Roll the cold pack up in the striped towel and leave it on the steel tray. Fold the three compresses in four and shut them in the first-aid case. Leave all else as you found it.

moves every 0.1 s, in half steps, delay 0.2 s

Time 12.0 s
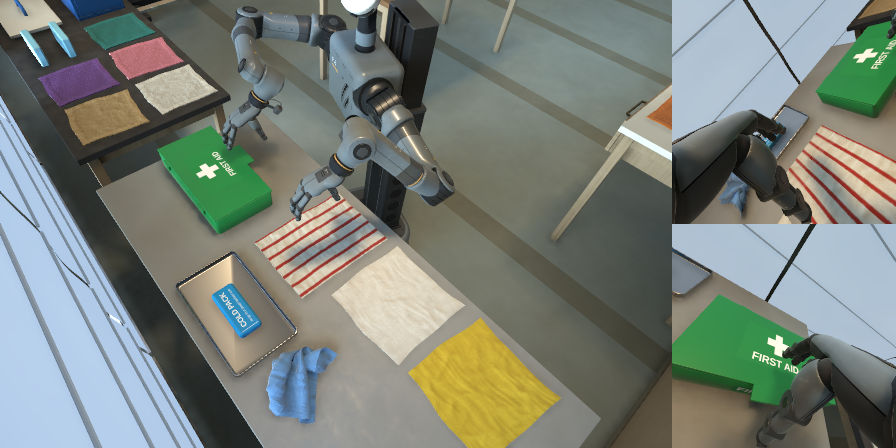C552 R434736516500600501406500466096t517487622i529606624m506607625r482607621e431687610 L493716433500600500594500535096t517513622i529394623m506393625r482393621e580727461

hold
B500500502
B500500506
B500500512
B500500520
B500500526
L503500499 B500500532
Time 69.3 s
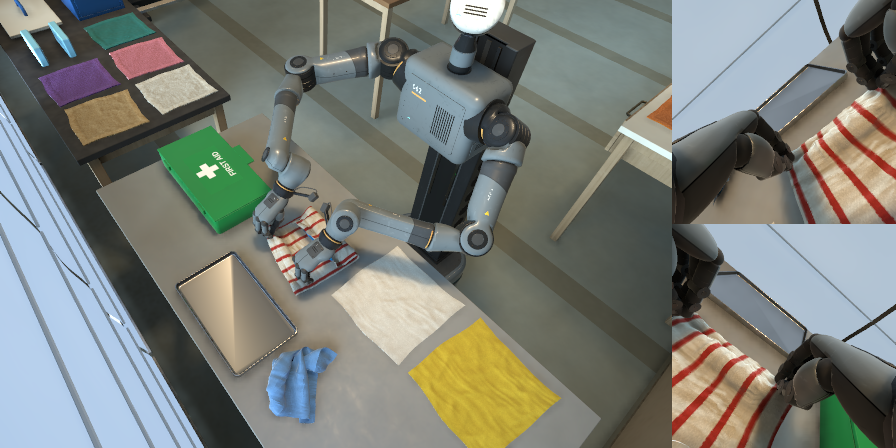C552 R460759442494600495425492435000t517547620i524555624m506554624r487552621e478691549 L488758406494600495582508557000t516457624i524447625m506450624r487451621e601729416

R526474520495500509500i499491497r500499500 L526474520495500509500t501495499i500505499m500501500
R519482516496500507500t502510496m500495498 L519482516497500505500t501497499i500504499
R513488510 L513490510498500503500t501498500i500503499
R507496504r500499500 L505496503t500499499i500502499
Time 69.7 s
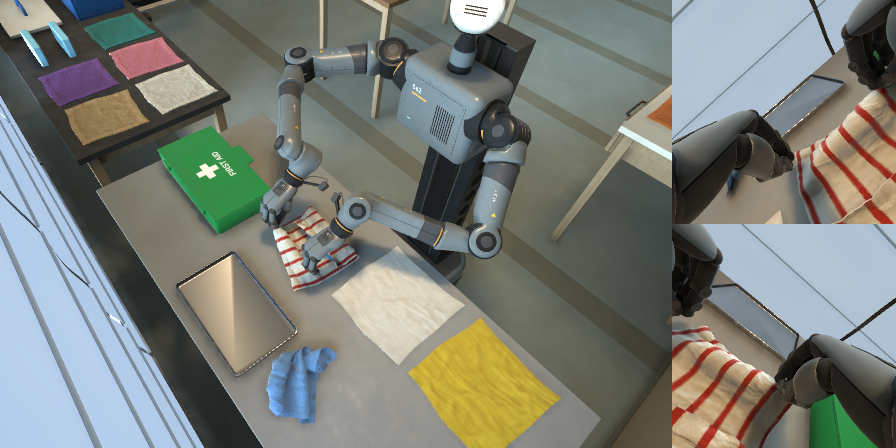C552 R466752446487599490425484435000t517547620i524555624m506554624r487551621e477689554 L493752410487599491581516556000t516457624i524447625m506449625r487448621e607731415

R502498501500500500500i499490496 L502498501
L500500500
R500500500 Lt501497499
Lt501496499i500503499
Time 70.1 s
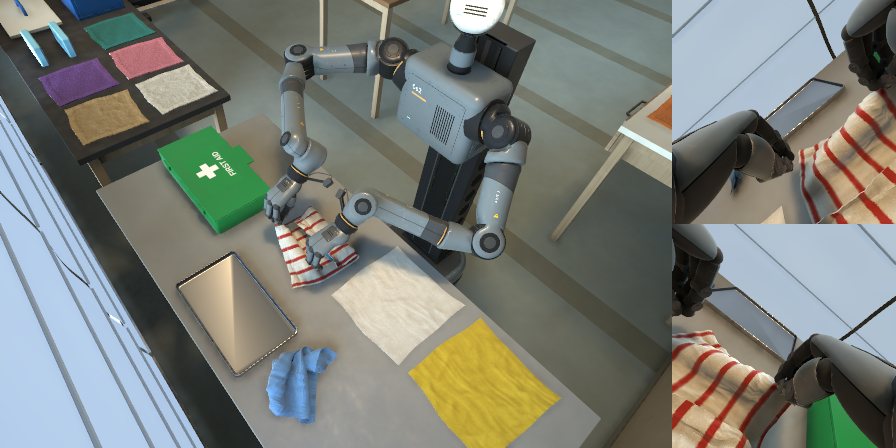C552 R467751447487599489425483435000t517547621i524555624m506554624r487550621e477688555 L494751410486599491581517556000t516458623i524447625m506449624r487448621e608731415

R500502500 Lt501497499i500502499
R495504497501500498500 L496502495501500498500t500504500i500496500m500494500r499494501
R491508492 L491506492502500497500t500515501i501487501m500485501r499485501
R483514485505500496500 L485510486503500495500t500521500i502482500m500480500r498480501
R478520482506500494500 L480512483504500493500i502484500m500484500r499486499e477486496
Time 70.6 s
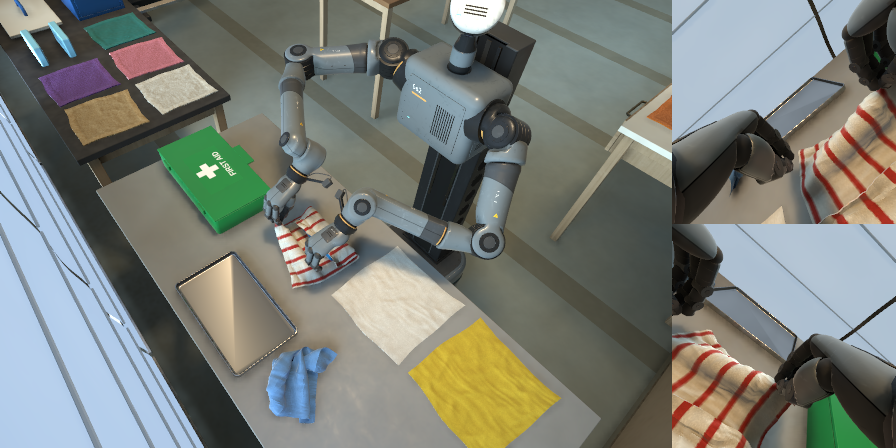C552 R465753446488599490425485435000t517547621i524555624m506554624r487550621e477689554 L493752409488599492581515556009t516466624i525440625m506440625r486439622e606731415

R473524482504500493500 L479516481505500491500r499492499e475486495
R475528483504500493500 L479518481505500491500m500497500
R477528484506500494500 L481520484504500493500i500500499r500499500
R480528486506500494500 L482520487503500495500
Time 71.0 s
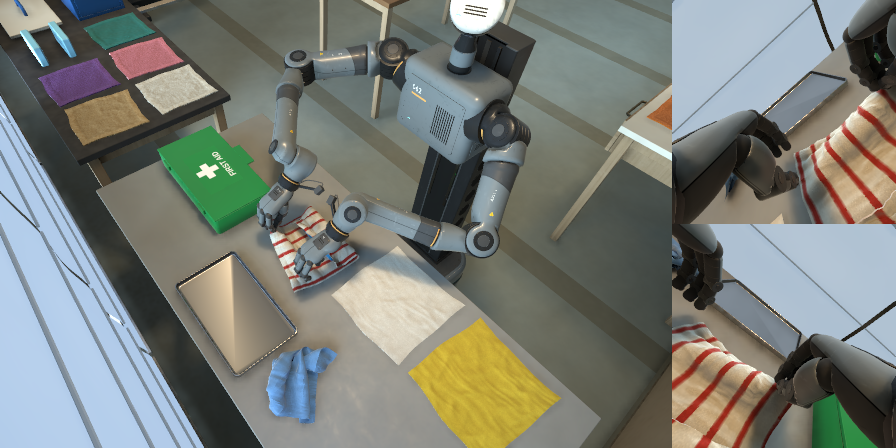C552 R461757442493600494425491435000t517547621i524555624m506554624r487550621e478691549 L489756406494600495582508557034t516478623i526428625m506428625r485428621e601728415

R483530485504500493500 L484524488505500496500
R484534488503500495500 L487526487503500495500
R484534491505500496500 L488526488503500495500i500500501
R491532492 L487524490503500495500
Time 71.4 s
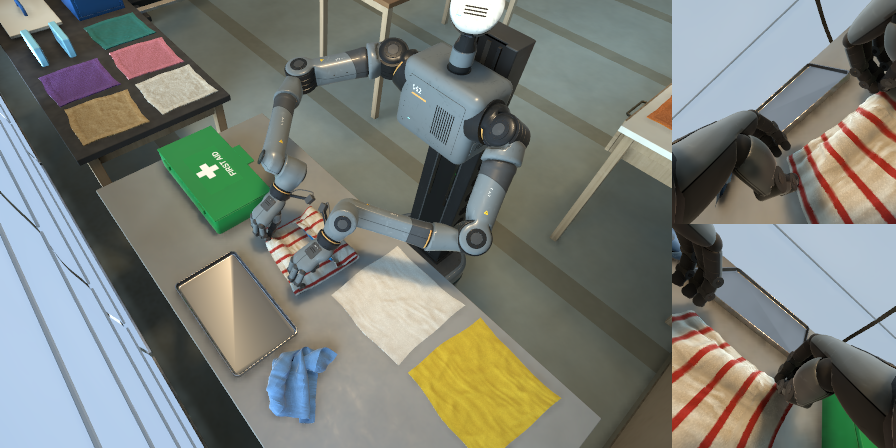C552 R457764439498600498424497435000t517547621i524555624m506554624r487550621e479695544 L486761403498600498582503557034t516479623i526428624m506428625r485428621e597728416

R494524494501500498500 L491520495
R497516498501500498500 L497514498501500498500
L498506499
R502502501
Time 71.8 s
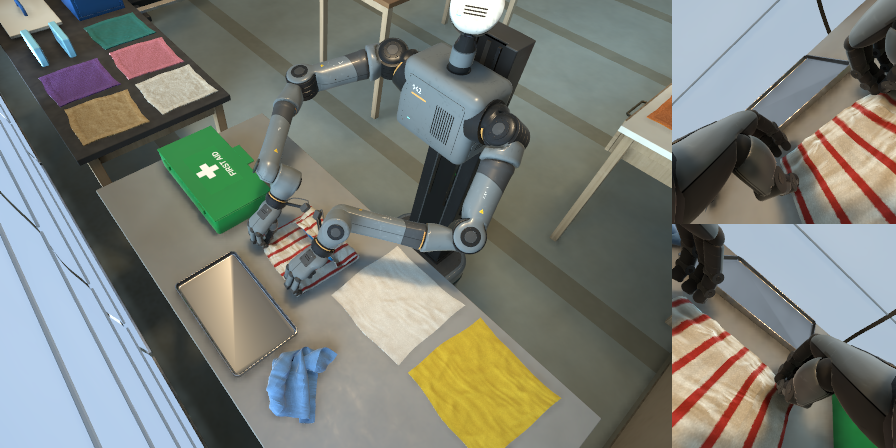C552 R455770438500600500424500435000t517547621i524555624m506554624r487550621e480697541 L484765401501600500582500557034t516479623i526428625m506428625r485428621e594727417

hold
R500500500
L502502501
L502510501
L501518503
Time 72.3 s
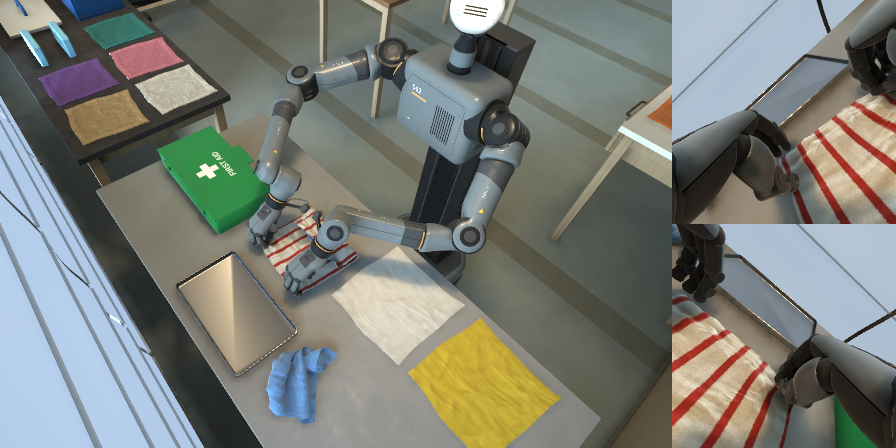C552 R455770438500600500424500435000t517547621i524555624m506554624r487550621e480697541 L484765401501600500582500557034t516479623i526428625m506428625r485428621e594727417

L501524503502500501500
L501524503
L499524502
L499520502499498502500
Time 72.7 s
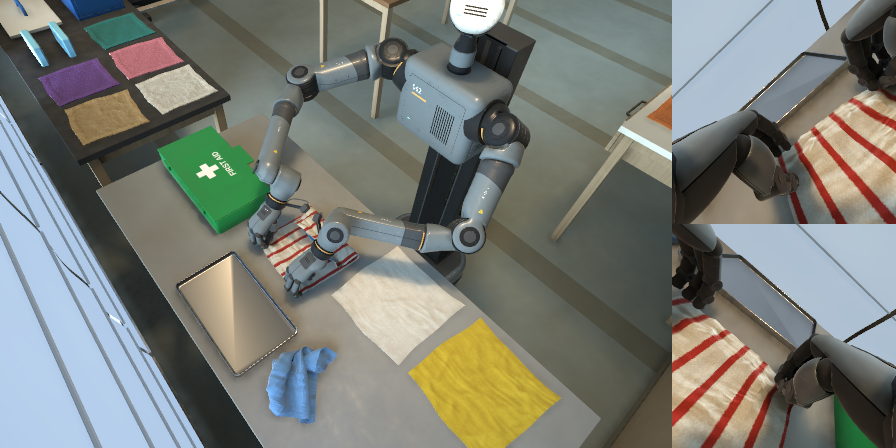C552 R455770438500600500424500435000t517547621i524555624m506554624r487550621e480697541 L484769402500600500582499557034t516479623i526428625m506428625r485428621e594729418

L502516501i500499500
Lt501499501
L502514501
L502512501i500498500
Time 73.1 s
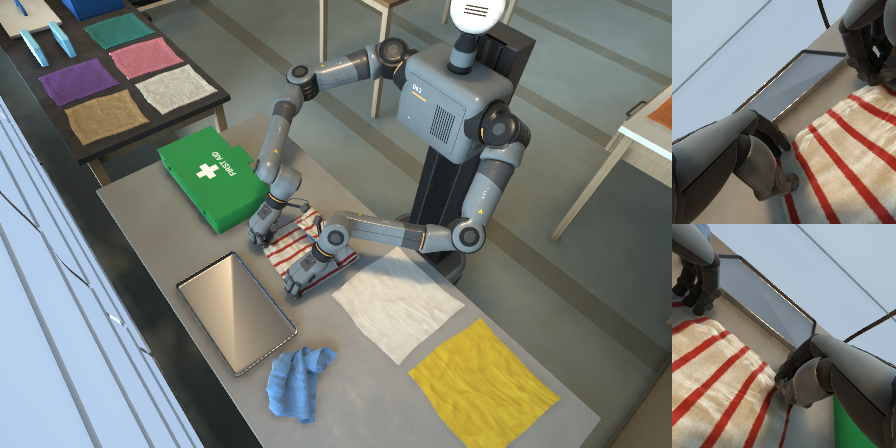C552 R455770438500600500424500435000t517547621i524555624m506554624r487550621e480697541 L483771402499600499582501558034t516479623i526429625m506428624r485428621e595730419

L500510500
hold
hold
hold
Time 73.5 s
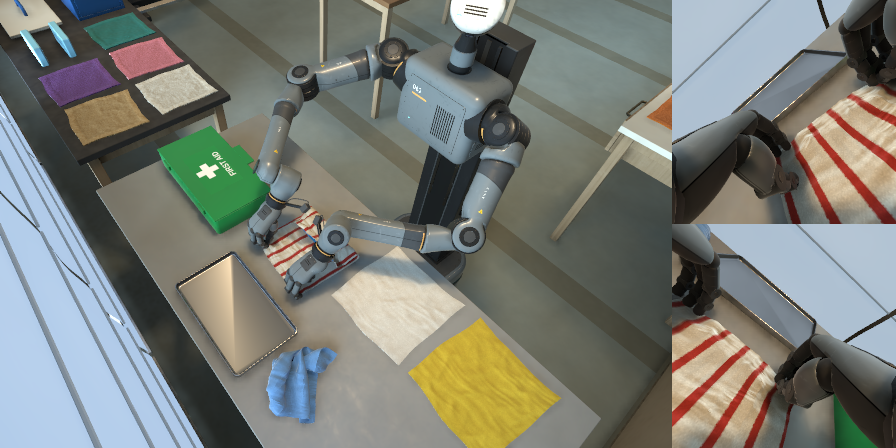C552 R455770438500600500424500435000t517547621i524555624m506554624r487550621e480697541 L484771402500600500582500558033t516478624i526427625m506428624r485428621e594730419

L502508501
Lt502501500
hold
Li500501500
Lt501497500i500503500m500503500r500503500
L502508501t500496500i500505500m500505500r500505500
L503510502i500505500r500505500
L505510503t500495500i500505500m500505500r500505500
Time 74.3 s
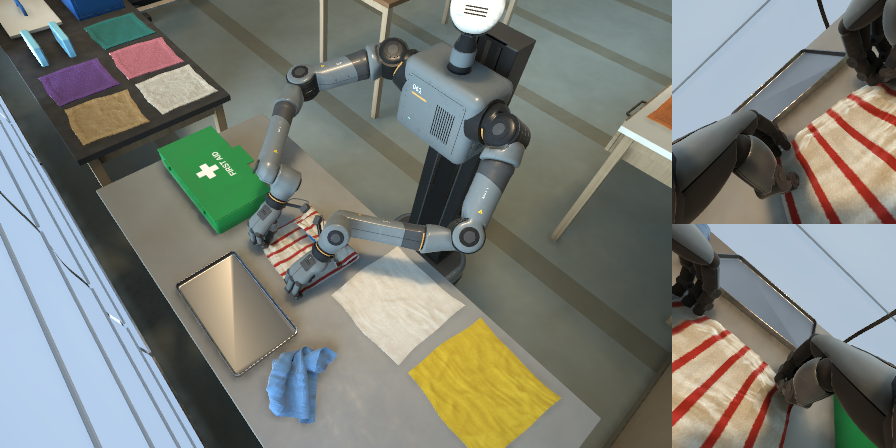C552 R455770438500600500424500435000t517547621i524555624m506554624r487550621e480697541 L484771402499600500582501557029t517477624i526430625m506431624r485431621e595730419

L505508503i500505500m500505500r500505500
L505508503t500496500i500505500m500505500r500505500
L505510503t501496500i499505500m500505500r500505500
L505510503t501496500i499506500m500505500r500505500
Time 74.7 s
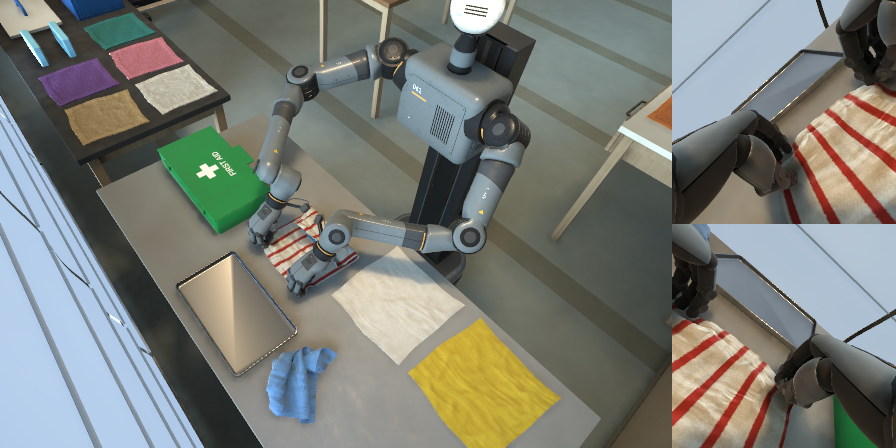C552 R455770438500600500424500435000t517547621i524555624m506554624r487550621e480697541 L484771403499600500582501557021t516473624i525435625m506436624r486436621e595730419

L506508501t501495500i499506500m500505500r500505500
L506508501t501495500i499506500m500505500r500505500
L505510503t500495500i499506500m500505500r500505500
L505510503t500495500i499506500m500505500r500505500
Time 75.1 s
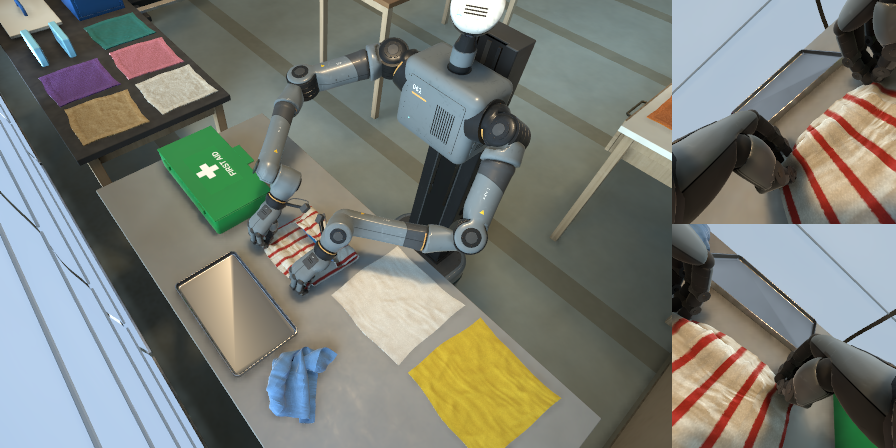C552 R455770438500600500424500435000t517547621i524555624m506554624r487550621e480697541 L485771404499600500582501557010t517469624i524442625m506442624r486442621e596731418

L505510503t500495500i499507499m500505500r500506500
Lt500494500i499508499m500506500r500506500
L504510500t500496499m500501499r500505500
Lt502484495i499510497m500504498
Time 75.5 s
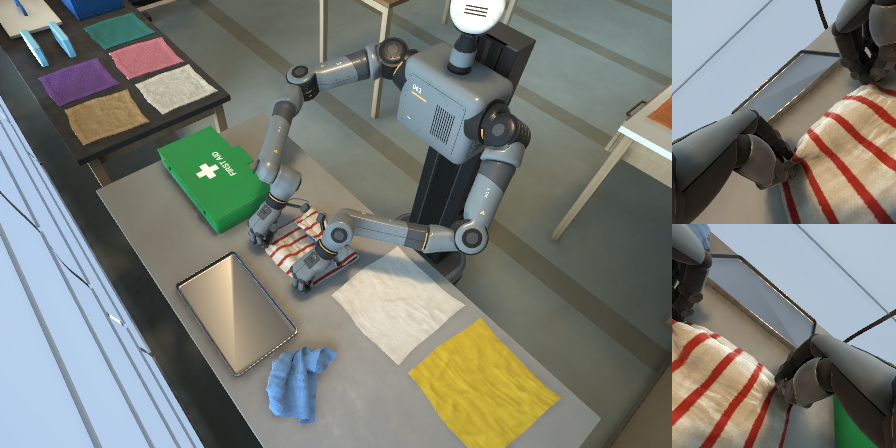C552 R455770438500600500424500435000t517547621i524555624m506554624r487550621e480697541 L486771404499600500582501558002t516466624i524447625m506447625r487449621e597731418

Lt503473489i499516493m500507496
L501508498t505466484i498520491m500510496
hold
Lm500508496
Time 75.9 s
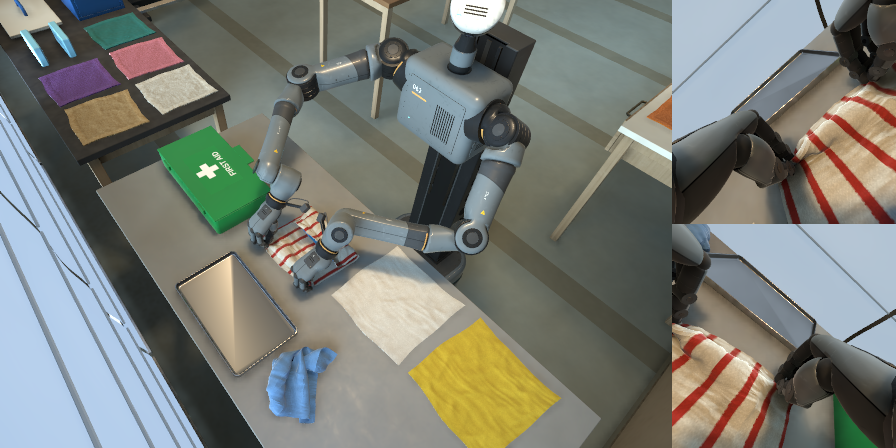C552 R455770438500600500424500435000t517547621i524555624m506554624r487550621e480697541 L486771404499600500582501558000t516463624i524450625m506450624r487452621e597731419

Lt505466484i498520490m500508496
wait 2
R500498500 L501504498
R501494498t503518491i499486494m500492496 L503500499
R503486499t504521489i499484493m500491496 L504494500500502500500
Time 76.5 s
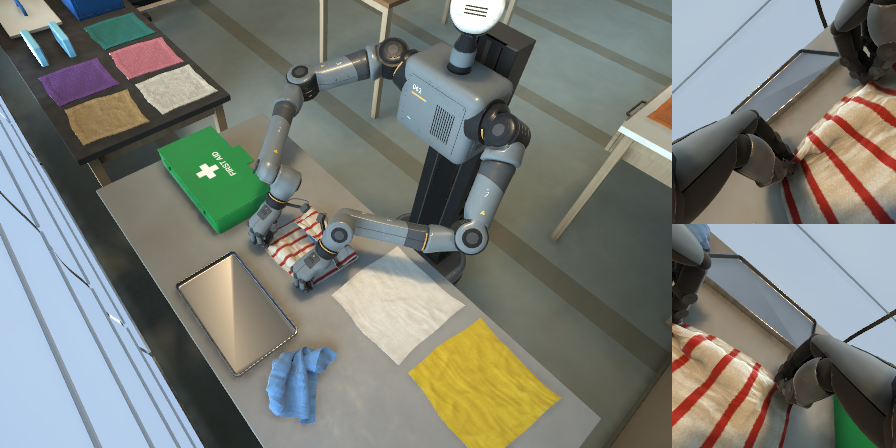C552 R455769438500600500424500435000t517547621i524555624m506554624r487550621e480697541 L486771404499600500582501558000t516462624i524449625m506450624r487452621e597731418

R506478501499502502500t504522489 L505484503
R510470503498502503500 L506474506497500501500
R512464507497500505500r500499500 L509468508496500502500
R517458510494500506500t504521488i499483492m500490495 L513464510497500505500
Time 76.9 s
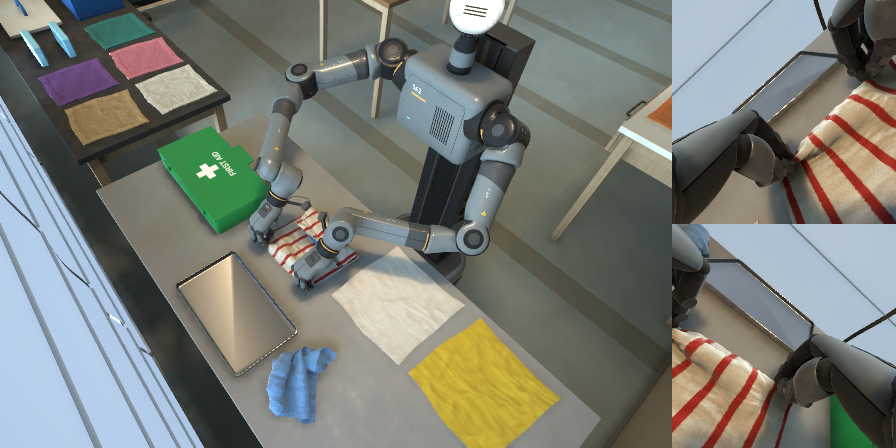C552 R456765438499600499424498435000t517549620i524555624m506554625r487550621e479695542 L487768405499600499582501557000t516462624i524449625m506450624r487452621e598731418

R519456516494500506500 L516460512496500507500
R524456519493500508500 L520460514493500508500
R527460521493500508500 L522464518493500508500
R530464524493500508500 L526468520495500509500
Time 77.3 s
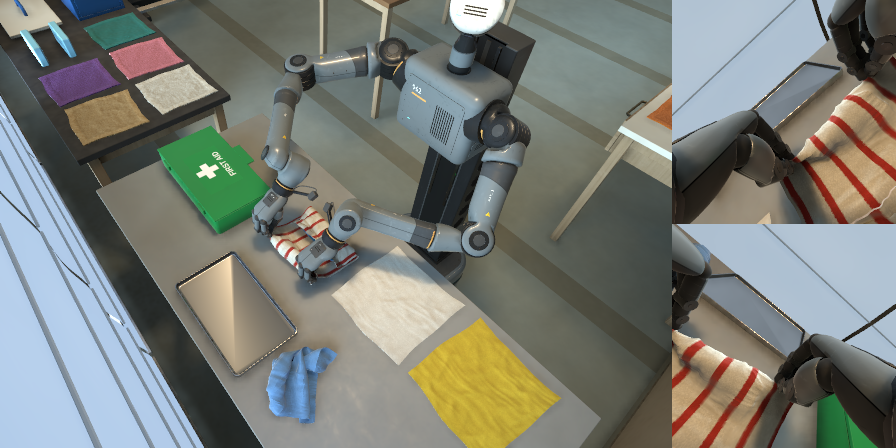C552 R460756441493600494424491435000t517549620i524555624m506554625r487549621e478690548 L490760407494600496582507557000t516462624i524449625m506450624r487452621e602731416

R531466525493500508500 L526468520495500509500
R535472527493500508500 L529472522495500509500
R537478528495500509500 L530474524493500508500
R537484531495500509500 L531482525493500508500e533504499
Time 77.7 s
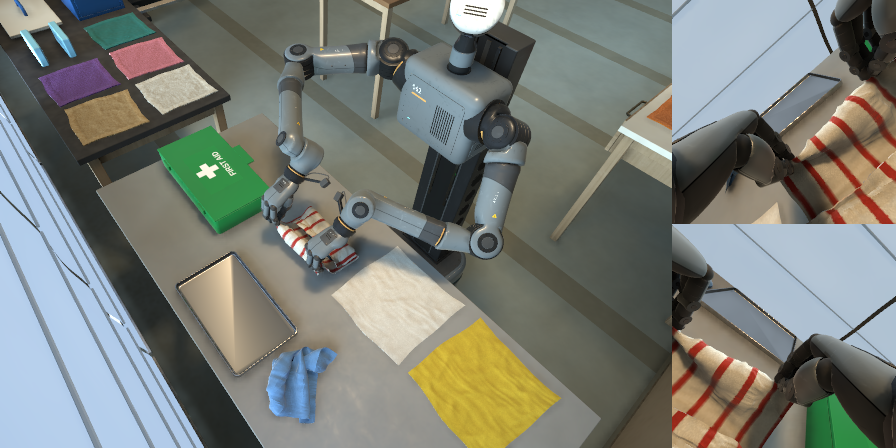C552 R467749447487599489425483436000t516549620i524555624m506554625r487549621e477687555 L495753412487599491581515556000t516462624i524449625m506450624r487452621e608733416

R539488532493500508500 L533488526494500510500e538504499
R541494533492500509500 L535492527494500510500
R543496534492500509500 L537494528494500510500
R541498533493500508500 L537496528494500510500
